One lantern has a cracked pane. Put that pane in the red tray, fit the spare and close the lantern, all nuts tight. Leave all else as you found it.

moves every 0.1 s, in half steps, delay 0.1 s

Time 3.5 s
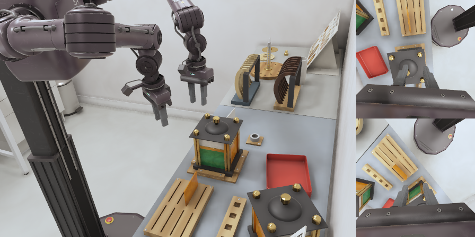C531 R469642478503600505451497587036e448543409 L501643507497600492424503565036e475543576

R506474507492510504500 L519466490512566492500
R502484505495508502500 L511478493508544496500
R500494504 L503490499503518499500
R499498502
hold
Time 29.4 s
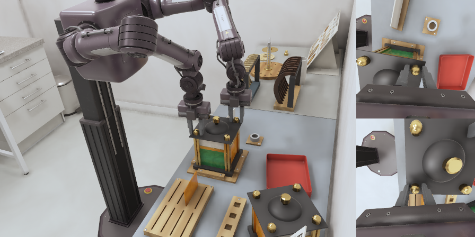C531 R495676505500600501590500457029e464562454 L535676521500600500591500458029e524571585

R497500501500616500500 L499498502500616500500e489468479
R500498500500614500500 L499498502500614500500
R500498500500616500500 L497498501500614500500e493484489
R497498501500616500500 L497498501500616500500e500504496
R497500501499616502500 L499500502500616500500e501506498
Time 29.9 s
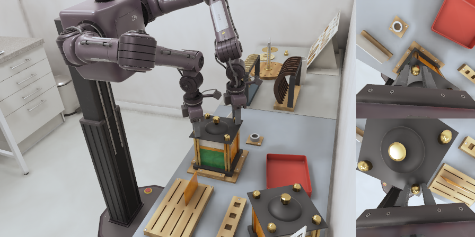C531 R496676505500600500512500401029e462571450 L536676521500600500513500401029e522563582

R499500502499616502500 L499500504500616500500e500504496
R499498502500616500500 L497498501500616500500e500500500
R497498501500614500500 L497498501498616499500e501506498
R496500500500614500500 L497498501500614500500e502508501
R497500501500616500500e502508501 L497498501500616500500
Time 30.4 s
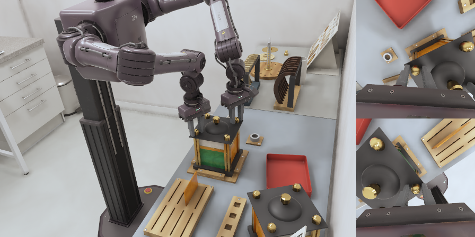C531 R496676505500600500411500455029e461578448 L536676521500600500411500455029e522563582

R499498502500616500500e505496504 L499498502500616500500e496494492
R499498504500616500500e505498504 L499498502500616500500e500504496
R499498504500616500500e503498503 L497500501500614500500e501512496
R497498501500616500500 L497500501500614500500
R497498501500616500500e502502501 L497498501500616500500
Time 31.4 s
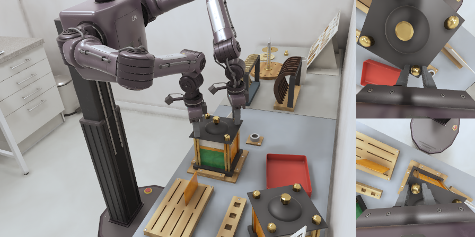C531 R495676505500600500493500600029e460580447 L535676521500600500492500600029e519557577

R499500502
hold
R497500501500474500500 L499498502500472500500
R497500501500426500500 L500498500500424500500
R497500501500394500500e507476509 L500498500500394500500e524550528
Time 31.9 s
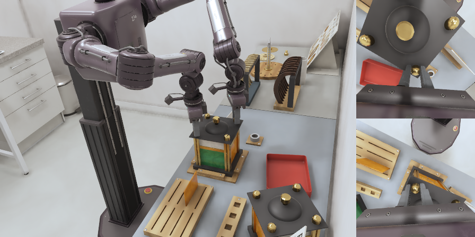C531 R495676505500600500486500599021e460580447 L535676521500600500485500599021e519558578

R497500501500386500500 L499498502500386500500
R499500502498384499500 L499498502498384499500
R498500499498384499500e511472515 L499498502498384499500
R498500499500384500500 L499498502500384500500
R500500500500384500500 L499498502500384500500
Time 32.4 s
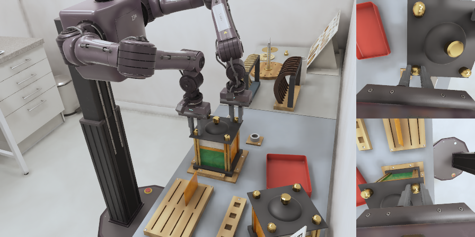C531 R495676506500600500406500535021e462572450 L535676521500600500406500534021e524569585

R500500500498384499500e506472513 L499498502500384500500e506528507
R500500500499384497500 L499498502500384500500
R500500500499384497500e508470518 L499498502500384500500
R500500500500384500500 L499498502500384500500
R500500500500384500500 L497498501500384500500e503518499
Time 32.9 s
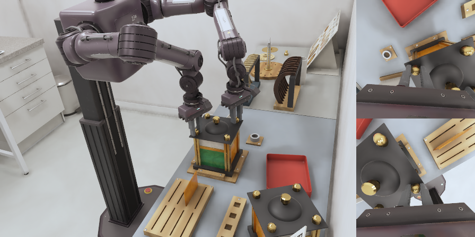C531 R495676506500600500428500431021e464564453 L535676521500600500429500430021e525577588

R500500500499384497500 L497498501500384500500e500502496
R500500500499384497500 L497498501500384500500e500496494
R500500500500386500500e505484515 L497498501500386500500e498498495
R500500500500386500500 L497498501500386500500e500500496
R499500502501384498500e501500503 L497498501500384500500e500502496
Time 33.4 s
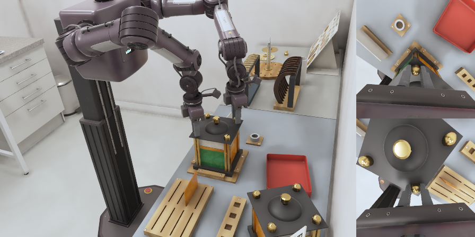C531 R495676505500600500531500405021e465557458 L535676521500600500532500405021e525579588

R499500502501384498500e501506498 L497498501500384500500e500500496
R499500502500384500500e503508499 L497498501500384500500e500502496
R499500502500384500500e501504498 L498498499500384500500e500504496
R499500502501384498500e501500503 L500498500500384500500e498500495
R499500502501384498500e501506498 L500498500500384500500e499504497
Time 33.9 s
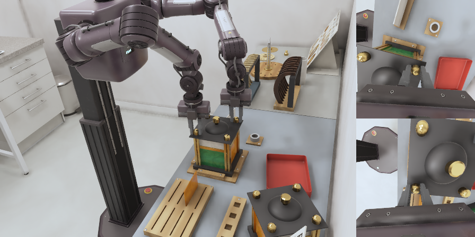C531 R495676505500600500597500475021e465556459 L535676521500600500597500476021e525579588

R499500502500384500500 L500498500500384500500e500504496
R499500502500410500510e505492510 L500498500500410500510e499500497
R499500502500458500508 L500498500498458499508
hold
hold
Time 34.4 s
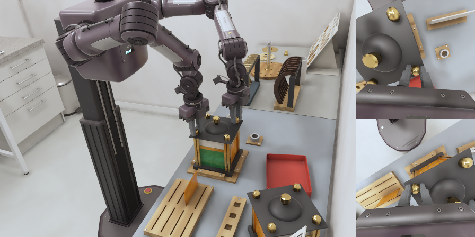C531 R495676505500600500575500566021e466555460 L535676521500600500575500567026e525579589

hold
hold
hold
hold
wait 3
R497498501500550500500 L497498501500550500500
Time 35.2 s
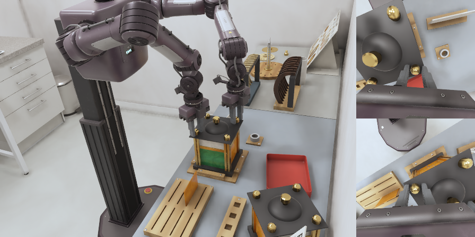C531 R496676506500600500575500566029e466555460 L536676521500600500575500566029e525579589

R497498501500600500500 L497498501500600500500e498476489
R498500499500614500500 L497498501500614500500
R496500499500614500500 L497498501501614498500e494468483
R498498499500616500500 L497500501501616498500
R497498501500616500500e497528486 L497498501500616500500
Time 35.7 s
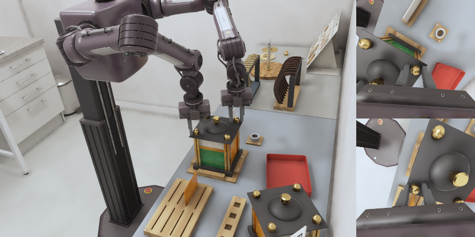C531 R496676505500600500599500490029e464562455 L536676521500600500600500490029e525573587

R497500501500616500500 L497498501500616500500
R497500501500616500500 L497498501500616500500
R497500501500614500500 L497500501500614500500
R497498501500614500500e498526493 L499498502500614500500e492484486
R499498502500616500500 L499498502500616500500e496494492
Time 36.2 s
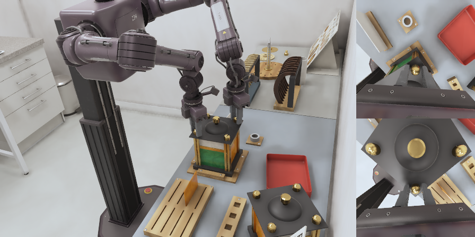C531 R495676505500600500544500410029e462570450 L535676521500600500545500411029e522564582

R499498502500616500500 L497498501498616499500e499500497
R497500501499616502500 L497498501498616499500e499500497
R497500501499616502500 L499498504500616500500e501506498
R499498502500616500500 L499500502500616500500e501506498
R499498502500616500500e500510500 L497500501500614500500e501506498
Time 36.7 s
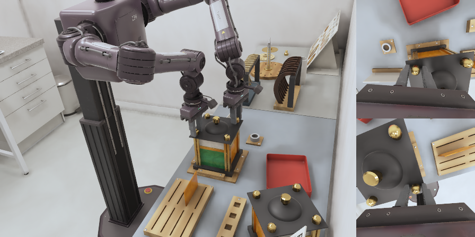C531 R495676505500600500430500429029e461577448 L535675521500600500430500428029e522563582

R497500501500614500500e503500503 L497498501500614500500e498502493
R497498501500616500500e501502503 L497498501500616500500e498498495
R497498501500616500500e503498503 L499498502498616499500e500504496
R497498501500616500500 L497500501500616500500e500504496
R497500501500616500500e501500503 L497500501500616500500e501506498
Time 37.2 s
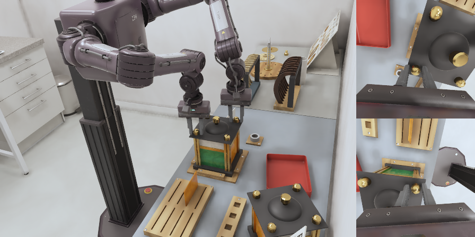C531 R495676505500600500402500521029e461578447 L535675521500600500402500520029e522563582

R497500501500616500500e503498503 L497498501500616500500e498498495
R499498502500614500500 L499498502500616500500
R497498501502606501471 L499498502500608500471
R497498501500566500500 L497498501500566500500
R497500501500522500500
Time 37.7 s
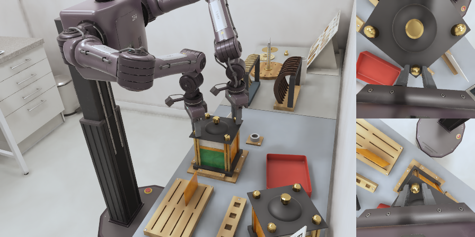C531 R495676505500600500484500599029e460582447 L536676521500600500484500599029e520559579

R499500502 L499498504500502500500
R499498502500500500500
hold
R499498502500492500500e505486504 L497498501500492500500
R499498502500450500500e511460511 L497498501500450500500
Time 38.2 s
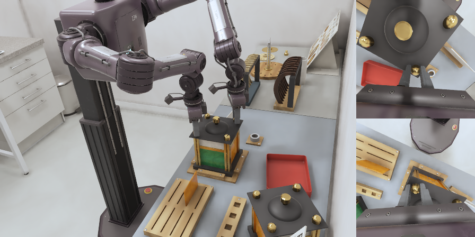C531 R495676505500600500494500600021e460582447 L535676521500600500494500600021e520559579

R499498502500406500500 L497498501498406499500
R499498502498388499500e509470510 L497498501498388499500
R499498502499384497500 L497498501500384500500
R499498502501384498500 L498498499500384500500
R499498502500384500500 L498498499500384500500
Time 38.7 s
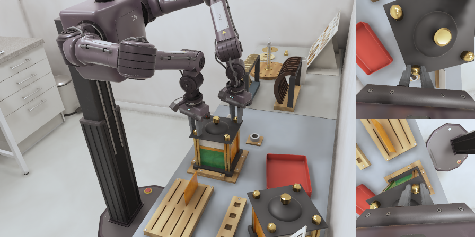C531 R495676505500600500423500564021e462573449 L535676521500600500422500563021e523565583

R499498502498384499500 L498498499498384499500
R499498502501384498500 L498498499498384499500
R499498502500384500500e509470516 L500498500498386499500
R499498502500386500500 L500498500498386499500
R499498502501386498500 L500498500500384500500
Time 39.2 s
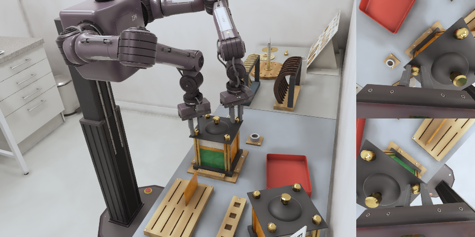C531 R495676505499600500409499458021e463567452 L535676521500600500409500458021e525575587

R499498502501384498500e506466519 L500498500500384500500e501512498
R499498502500382500500 L500498500498384499500e503500499
R499498502500384500500e505480515 L500498500498384499500e499500497
R499498502501384498500e504476517 L499498502500384500500e500502496
R499498502501384498500e503482514 L499498502500384500500e500504496
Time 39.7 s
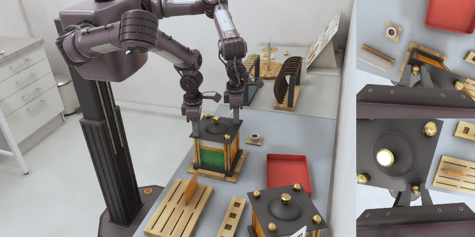C531 R495676505499600500498500400021e465559457 L535676521500600500499500400021e525578588

R499498502500386500500e501498503 L499498502500384500500e500500496
R499498502500386500500e500506496 L499498502500384500500e500502496
R499498502500384500500e500500500 L499498502500384500500e498500493
R497498501500384500500e499504497 L497498501500386500500e498502493
R497498501501384498500e500500500 L497498501500386500500e498502493
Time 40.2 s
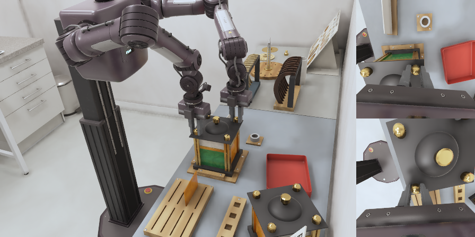C531 R495676506500600500589500454021e465556459 L535675521500600500590500456021e525578589

R498498499501384498500e500502500 L499498502500384500500e498498493
R500498500500384500500 L497498501500384500500e500502496
R497498501500394500500 L497498501500392500500e500500496
R499496502498434499500 L499496502500434500500
R497494501498478499500 L497492501500478500500
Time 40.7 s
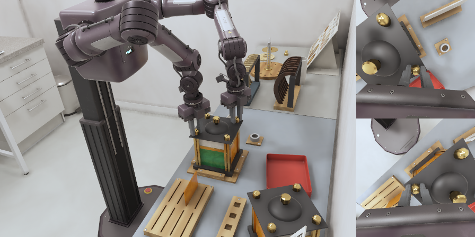C531 R495675505500600501581500558021e466553461 L535675521500600500581500559021e525578589

R498492499 L497492501
R498492499 L497492501
R497494501
hold
hold
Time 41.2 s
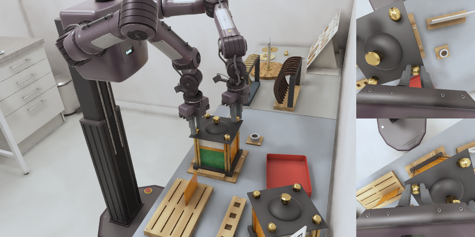C531 R496674505500600500575500566021e465552461 L536674521500600500575500567021e525578589

R494482493500516500500 L495482513500518500500
R487468482500536500500 L493468529500538500500
R475476463500552500500 L487476557500554500500e505466549
R463494445500566500500e451528426 L482492583500568500500
R458502431500580500500e433560404 L481500602500580500500
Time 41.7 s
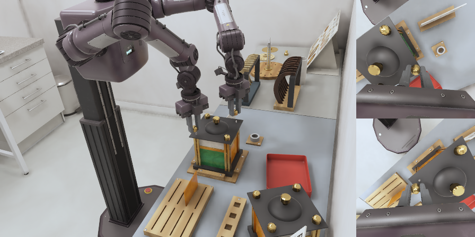C531 R493670501500600500589500545021e460550456 L534670528500600500589500545021e526573596

R452504418500588500500e417556409 L479502612502586501500
R451504415500590500500e406564420 L479502614502588501500
R450504417500592500500e399562432 L476504615500590500500
R451508420499592502500 L477508613500592500500e472506603
R455514427499592502500 L478514609500594500500e465522598
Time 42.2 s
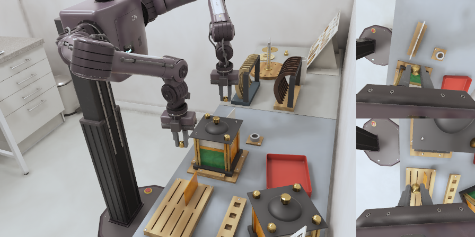C531 R482671481500600501596500472021e436566432 L529670555500600500596500473021e523566623

R465534444498592499500e439540479 L484542588500596500500e471540577
R476556461498590499500e466552487 L490570560500596500500e484558543
R488582476500590500500 L495594530503592499500e503556503
R497600490500590500500 L499610508501588498500
R499604497500590500500 L500614500498588499500e514556469
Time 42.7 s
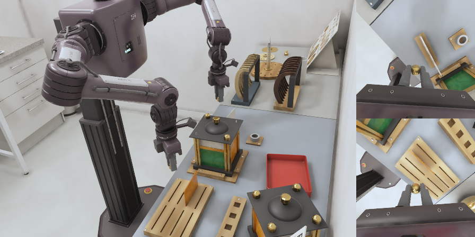C531 R472684465500600500530500405021e422578426 L524686578499600500530500405021e517578640

R499602502501588498500 L498610499498584499500e508566473
R497590503499570497500 L496600500499568497500e508558469
R497570503499546497500 L497582501499550497500e504548472
R499546502501522498500 L498554499498528499500e498540482
R499528502500506500515 L498532499498508499515e497528490
